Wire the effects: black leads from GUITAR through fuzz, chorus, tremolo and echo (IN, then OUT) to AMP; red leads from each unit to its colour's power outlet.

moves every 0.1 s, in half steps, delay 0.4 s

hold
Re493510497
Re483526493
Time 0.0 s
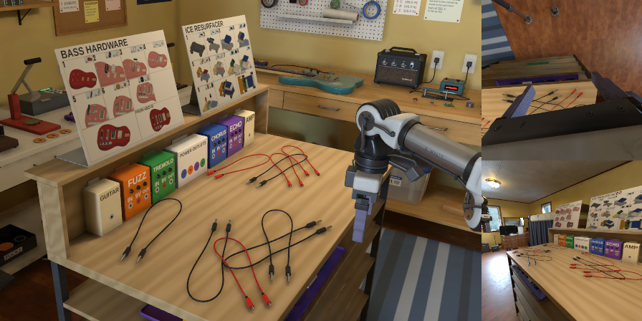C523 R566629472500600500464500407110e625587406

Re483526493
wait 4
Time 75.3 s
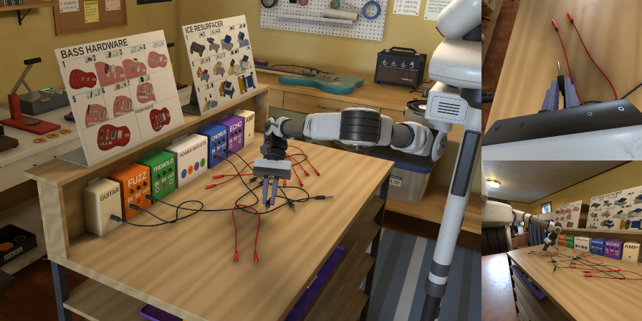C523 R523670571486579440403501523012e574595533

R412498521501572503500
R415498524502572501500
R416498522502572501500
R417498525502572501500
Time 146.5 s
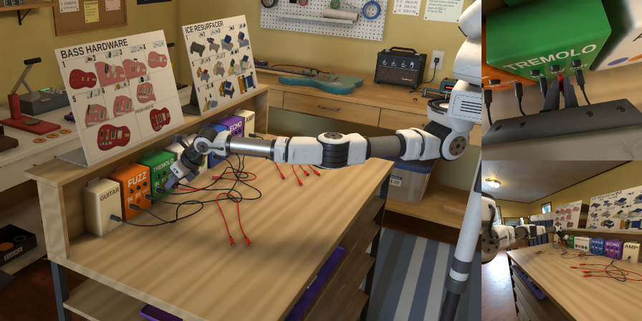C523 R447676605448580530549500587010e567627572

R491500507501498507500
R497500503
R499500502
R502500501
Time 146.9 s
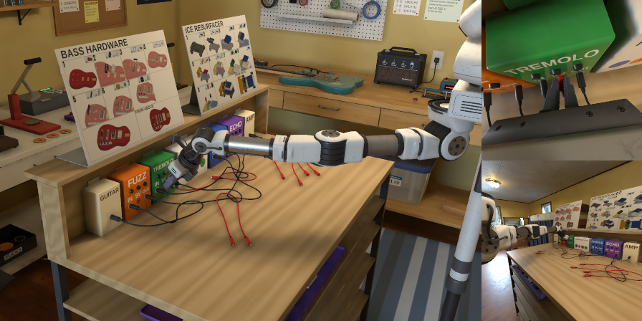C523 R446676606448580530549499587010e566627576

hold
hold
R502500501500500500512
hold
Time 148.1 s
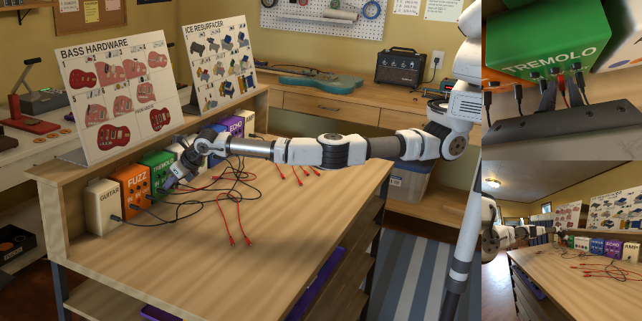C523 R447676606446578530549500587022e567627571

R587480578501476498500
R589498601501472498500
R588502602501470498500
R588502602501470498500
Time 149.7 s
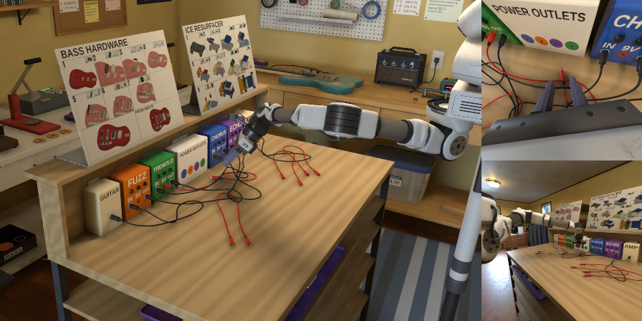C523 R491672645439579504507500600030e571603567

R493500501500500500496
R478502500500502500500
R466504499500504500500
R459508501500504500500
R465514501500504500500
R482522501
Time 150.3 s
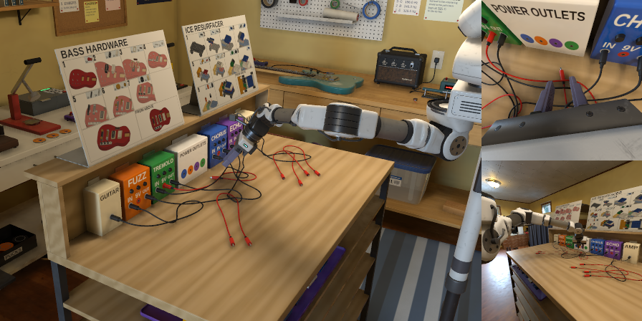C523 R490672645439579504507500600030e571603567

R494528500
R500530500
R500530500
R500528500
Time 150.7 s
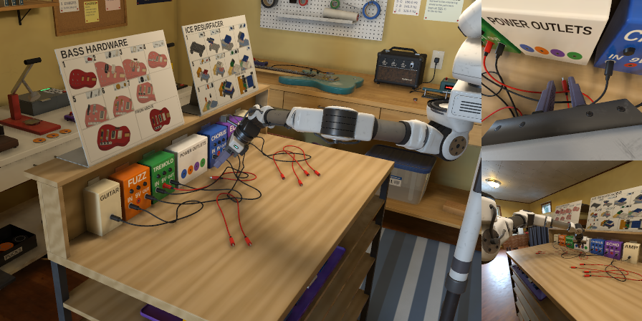C523 R483674645439579506509500600026e569606570

R503526499
R504522500
R507518499
R507516499
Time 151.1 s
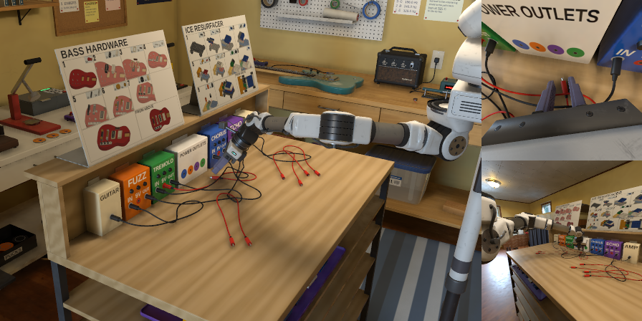C523 R482680645439579506510500600026e568610571

R504512500
hold
hold
R500500500500500500490
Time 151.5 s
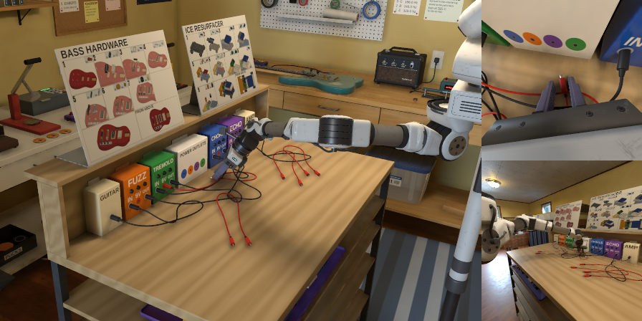C523 R483684645439579506510500600026e568612570

R500500500500500500490
R500500500500500500490
hold
R500500500500500500490
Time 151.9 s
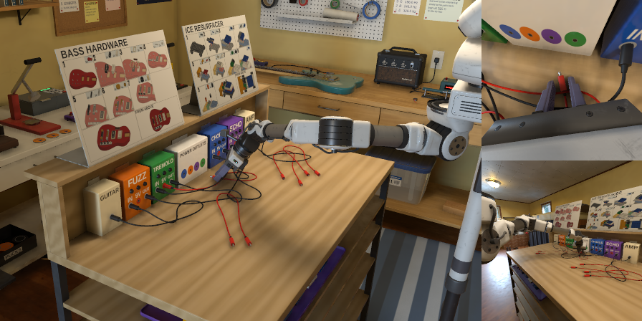C523 R483686645439579506510500600026e568613570

R500500500500500500492
R500500500500500500493
R500500500500500500494
R500500500500500500495
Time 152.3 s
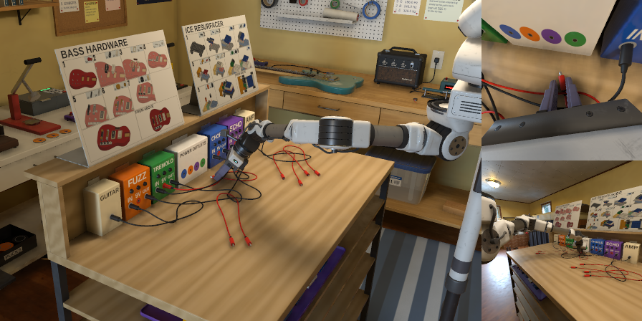C523 R483686645439579506510500600016e568613570

R500500500500500500495
hold
hold
hold
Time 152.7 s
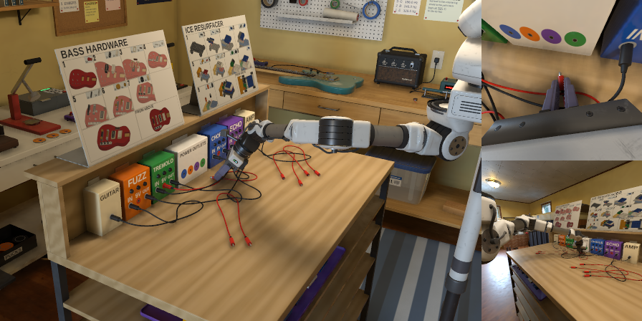C523 R483686645439579506510500600010e568613570

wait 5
R499494502500506500500
R500484504500516500500
R501470507500534500500
R503460510500546500500
R501460513500546500500
R496468516500538500500
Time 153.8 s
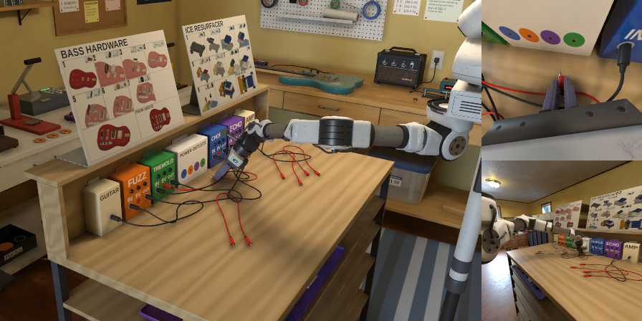C523 R483685645439579508513500599010e568613570

R488482514502524501500
R482494512
R485500509
R491500505
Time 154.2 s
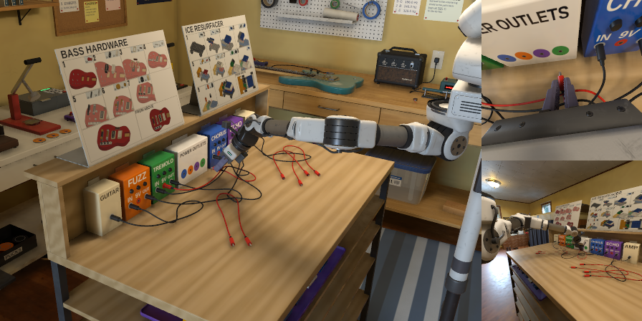C523 R484677648444579526542500591010e570610564

R495500502
R495500502
hold
hold
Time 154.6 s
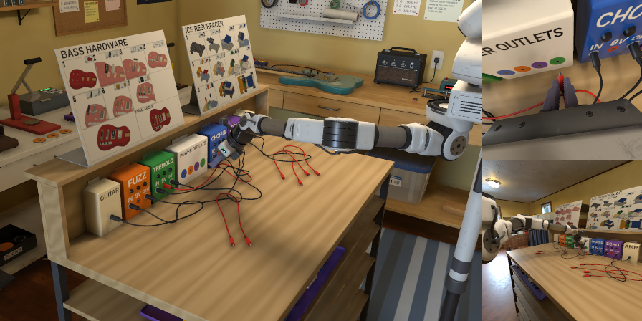C523 R481676650446579530549500587010e570612565

hold
R494500504498502499500
R489500506
R487500510
R488500508
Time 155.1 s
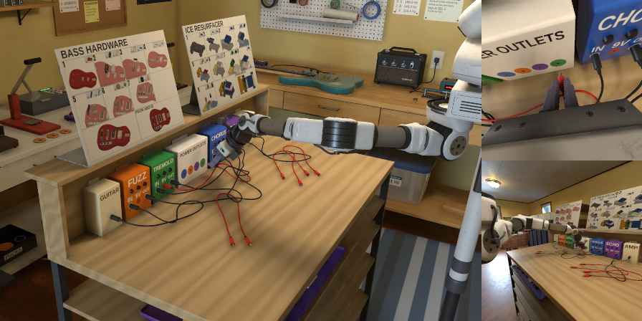C523 R480676650446579530548500588010e569612566

R489500506
R489500506
R489500506
R490500504
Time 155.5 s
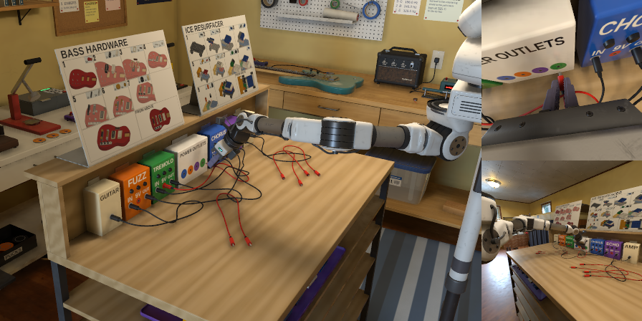C523 R478676652447579530549500587010e569613568

hold
hold
hold
R493498506501500503500
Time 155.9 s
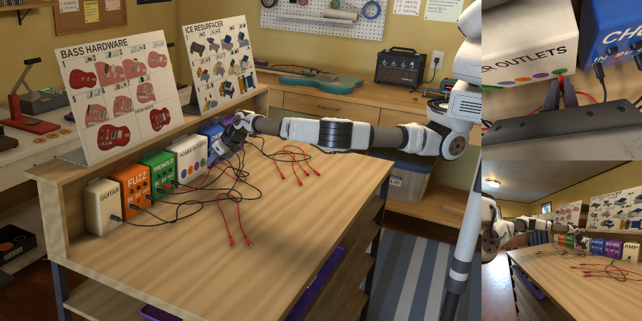C523 R475676653447579530549500587010e568614571

R488498508503500503500
R485498511
R482498512
R480498513
R482498512
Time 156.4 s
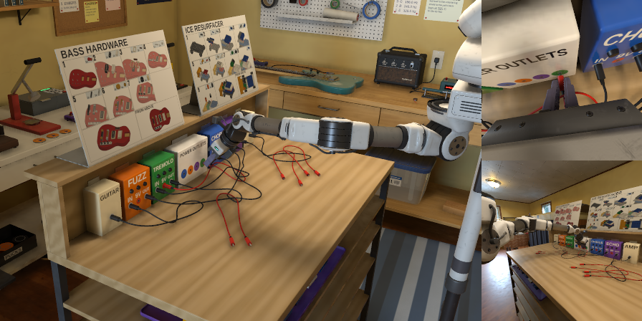C523 R475676653447579529549500587010e567614571

R482498512
R485498511
R491498507
R497498503
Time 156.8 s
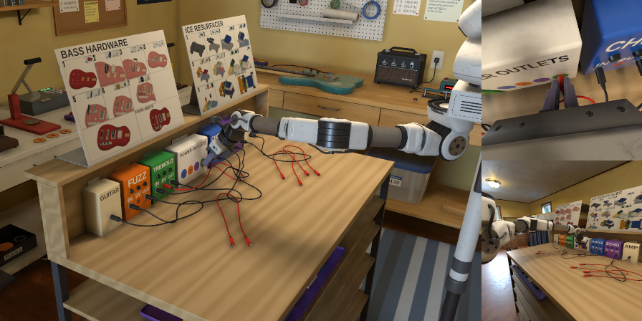C523 R474676654447580529549500587010e567615573

R499498502
hold
R501498503
hold
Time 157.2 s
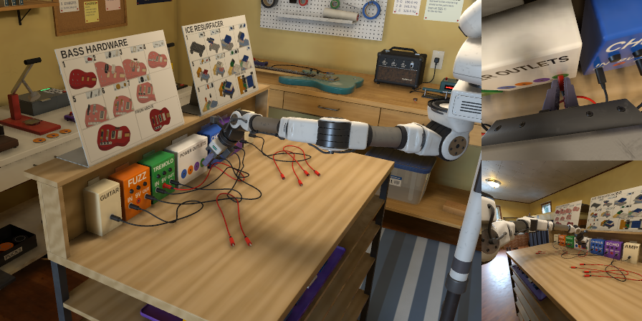C523 R474676654448580529549500587010e567615573

hold
R499498502502502501511
hold
hold
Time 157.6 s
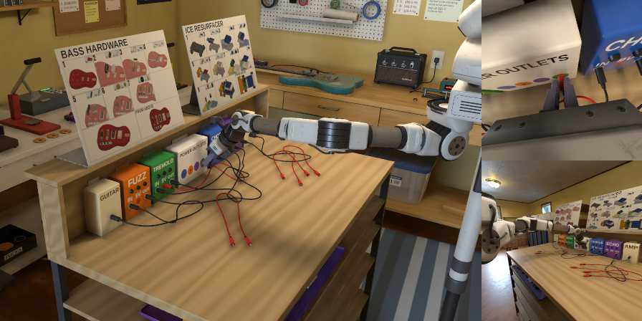C523 R474676654446579530549500587010e567615572

hold
hold
hold
R503500499
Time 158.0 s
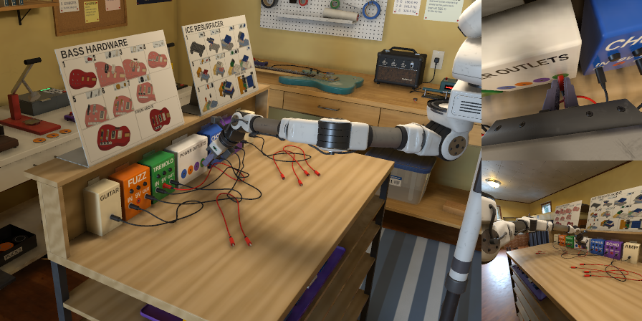C523 R474676654446579530549500587010e567615572

R508490497
R515476491e509472484
R532452480e515456467
R548434472500500500509
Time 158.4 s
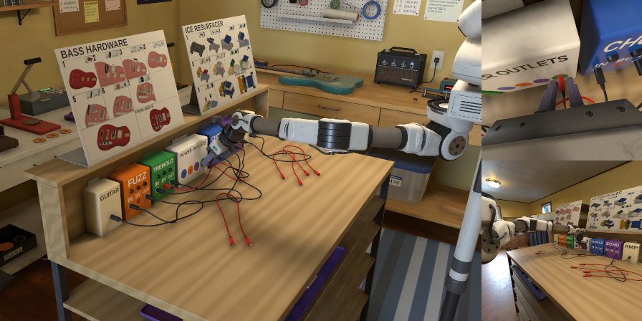C523 R474676654446578531549500587021e567615572

R559432466
R562442465
R551460471
R533478481
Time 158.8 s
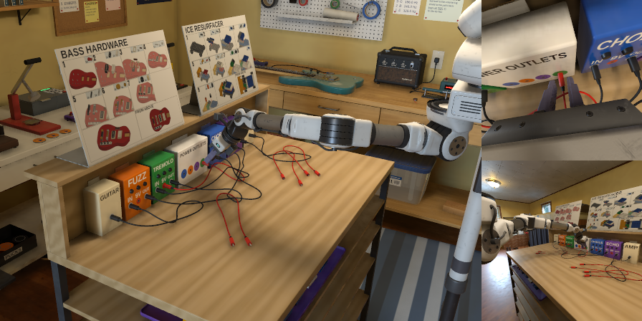C523 R477671652446578531549500587021e569610568

R516492492
hold
hold
hold
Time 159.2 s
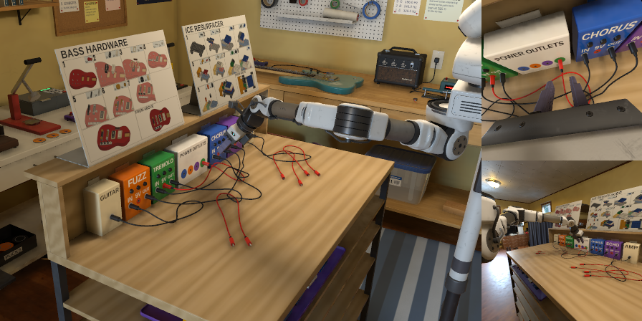C523 R489659645446578531549500587030e576599556

B496498500
B486493500
B472486500
B460480500
B455477500
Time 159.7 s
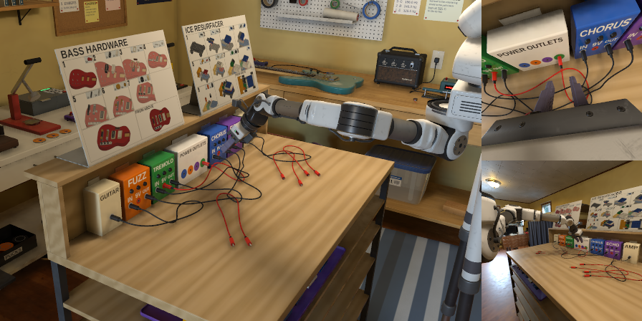C523 R491658644446578531549500587030e577598555

B458479500
B467484500
B482492500
hold
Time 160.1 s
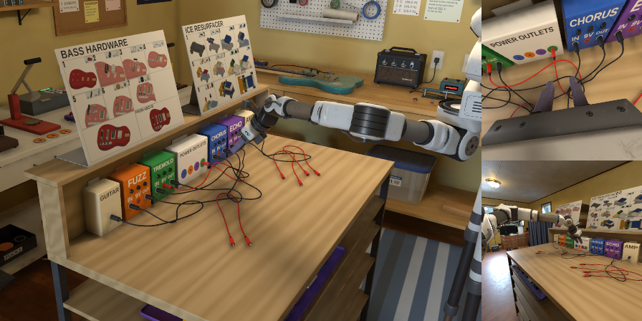C523 R502658643446578531549499587030e588598554

hold
hold
hold
hold
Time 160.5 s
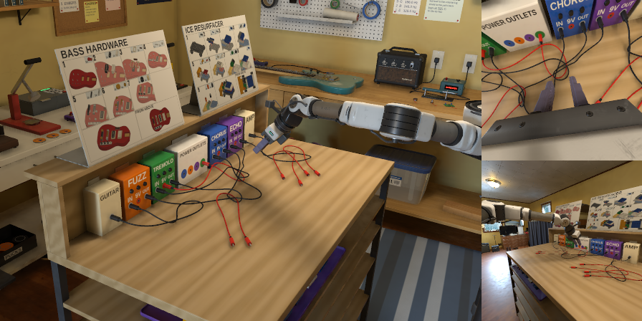C523 R519657643446578531549500587030e605598553

hold
R500502500500498500500
R501500503500492500500
R505500504500482500500
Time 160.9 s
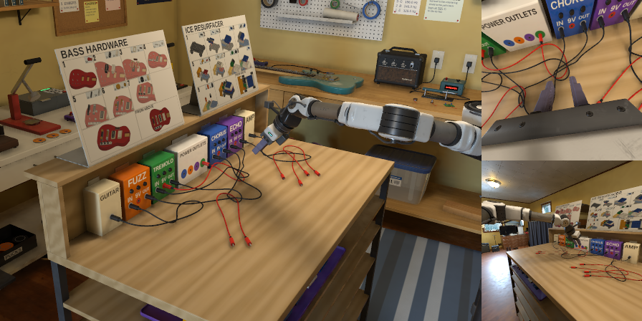C523 R518657643446578531549499587030e604598553

R508504507500466500500
R511508511498450499500e482500540
R516506515498438499500e475506557
R519510516500432500500
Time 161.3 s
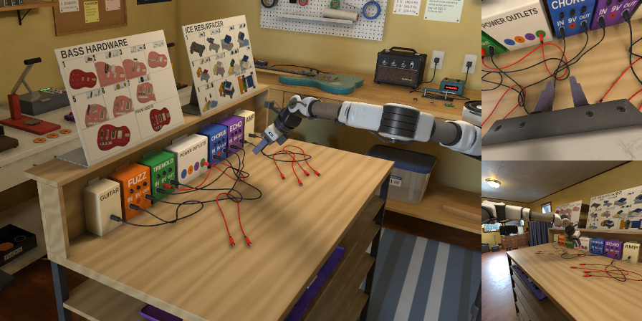C523 R518658643445578530547499588030e604598554

R520508515500430500500
R522506515500430500500
R524508516500430500500
R526508517498430499500
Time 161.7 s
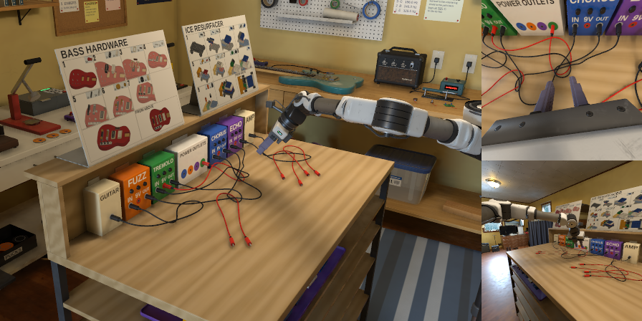C523 R521659645439579510516500599030e601597562

R526508515499430497500
R527508518501430498500
R529510518500430500500e499520594
R529508520500430500500
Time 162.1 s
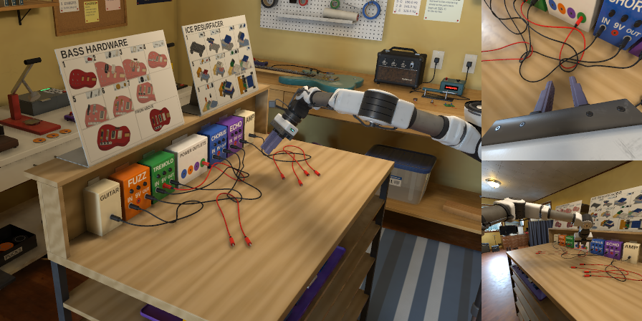C523 R525660648442578479465500594030e596596580

R530506521500430500500
R532510522500430500500e515524592
R530512523498432499500e524522596
R529516525500434500500
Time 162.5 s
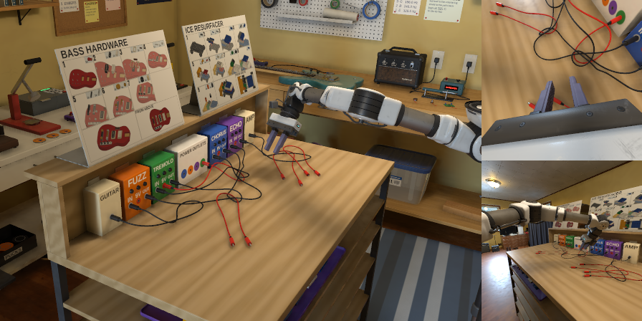C523 R531662652461579453423500564030e594601600

R524542521500446500500
R516564513500462500500
R509558506500480500500
R501540503
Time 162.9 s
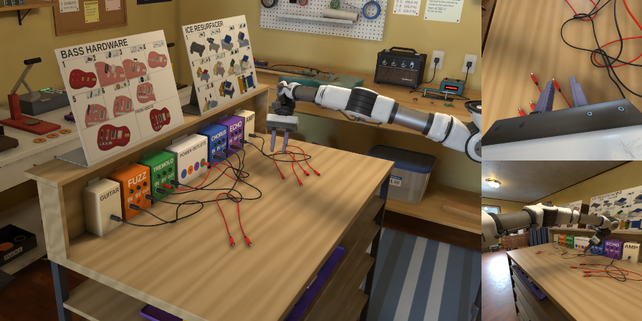C523 R538664657489579439402500517030e597606620

R498522499
R500512500500500500500
hold
hold
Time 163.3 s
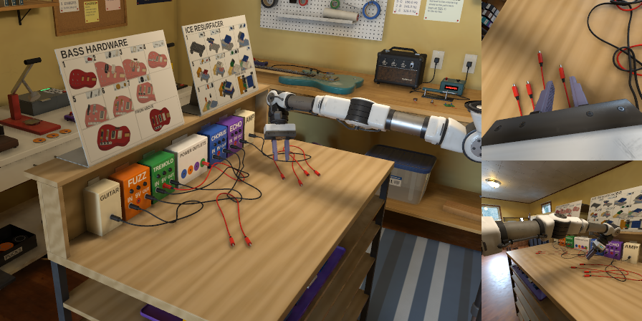C523 R542674660508579439401500487030e600618632

hold
hold
R500506485500498500500
R502514468
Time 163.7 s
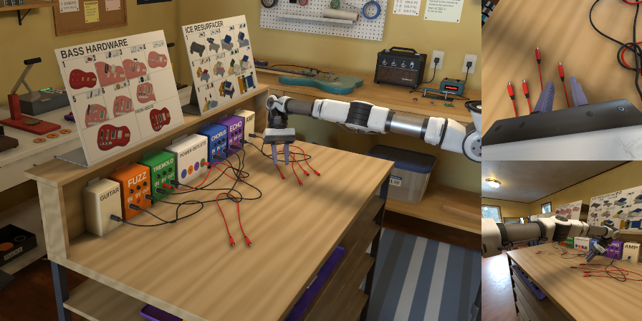C523 R542678660508579439401500487030e601620633

R503524460502496501500
R503530467502496501500
R502532479
R502530490
R501518496
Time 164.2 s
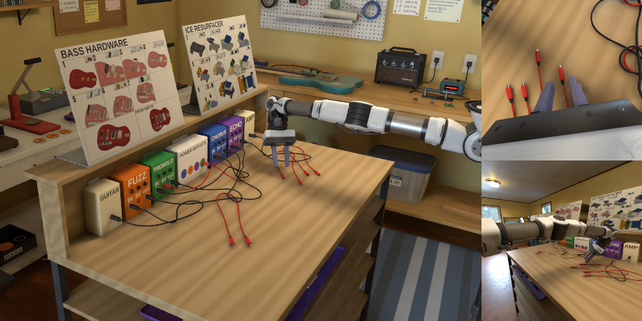C523 R542679657509579439401500486030e598619628

hold
hold
R498504499500500500470
hold
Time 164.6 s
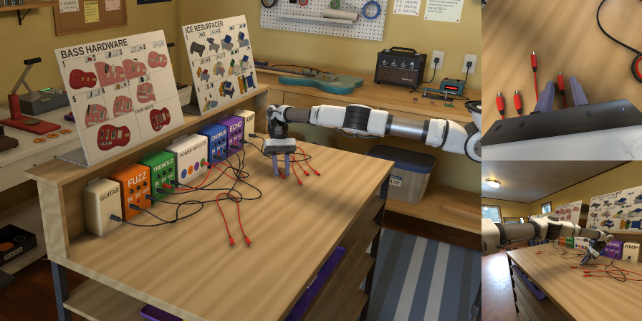C523 R542685652509579439401500484030e596620622

hold
hold
R499504497
hold
hold
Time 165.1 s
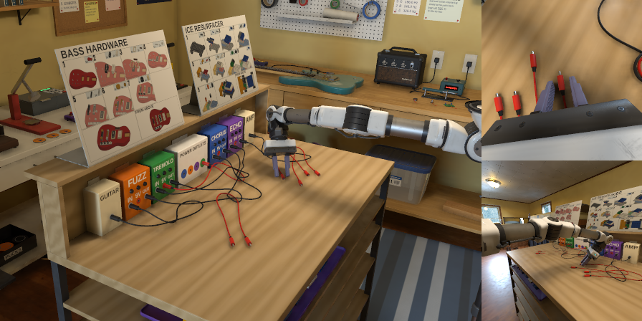C523 R542686652509579440401500484023e596620622

hold
R499486497
R498466499501502498500
R493432506501512498500
R488414514500526500500
R479432526499544502500e510440508
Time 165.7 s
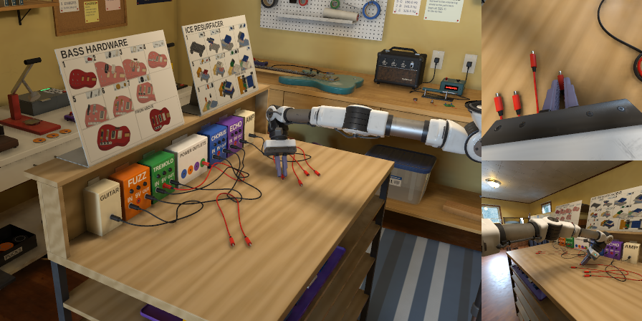C523 R542686652509579440401500484010e596620622

R472468536500560500500e510452508
R468490543498568499500
R467498545500570500500
R469498546502570501500e496482479
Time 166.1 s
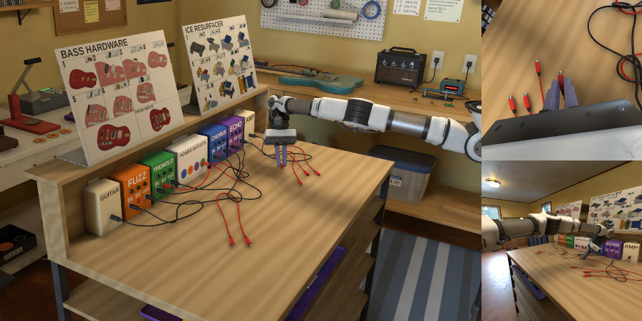C523 R541673653504579439400500494010e596613621

R471498546502568501500
R471498546502568501500
R471498546500568500500
R472498547500568500500
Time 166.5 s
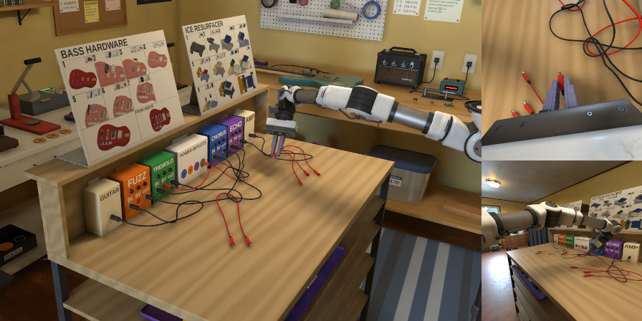C523 R534669661476579443408501540010e598605621

R473496550502570501500
R473496550502570501500
R475498550502568501500
R477498551502568501500
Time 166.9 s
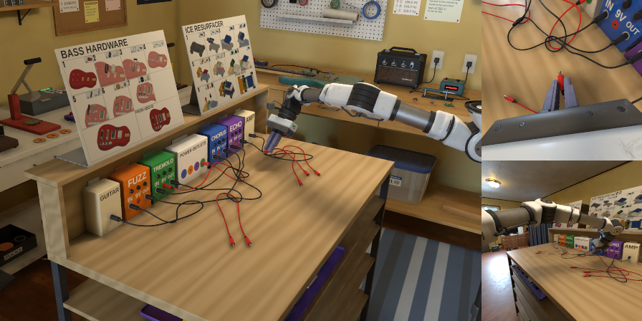C523 R528669671452579462439501579010e597601616

R478500549502570501500
R478498549502570501500
R478502549502566501500
R466528547500548500500
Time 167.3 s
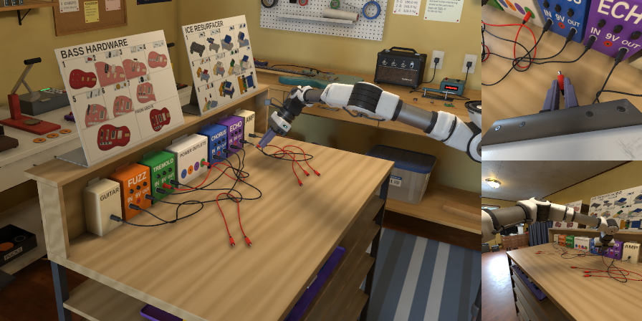C523 R522668682440579491486501599010e596600609

R455554542500530500500
R459548533500514500500
R468524520
R483506510500500500500
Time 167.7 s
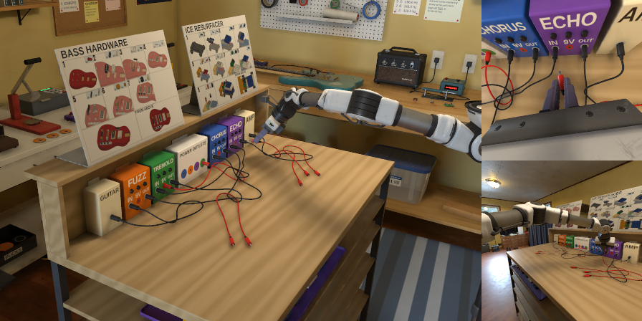C523 R518668693443579522536500593010e594604602

R491502505
R493502501
R495502502
hold
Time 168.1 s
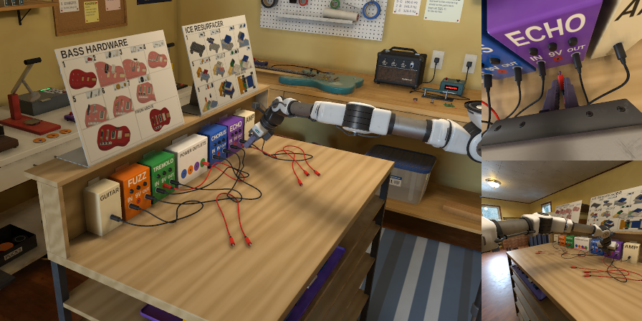C523 R509676700447579529549500587010e593615610

hold
hold
hold
hold
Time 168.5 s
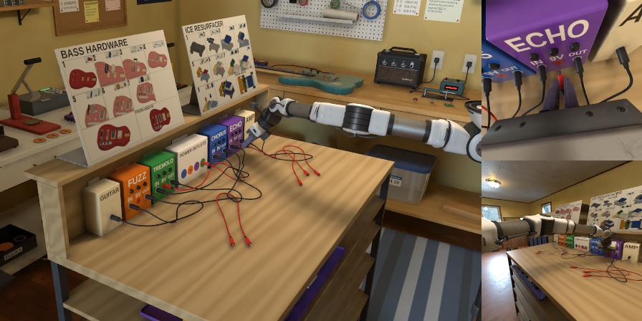C523 R508677701447579530549500587010e594616613

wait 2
R494496504502500501500
R487494510
R487496512502502501500
R488500508
R489500506
R491500505
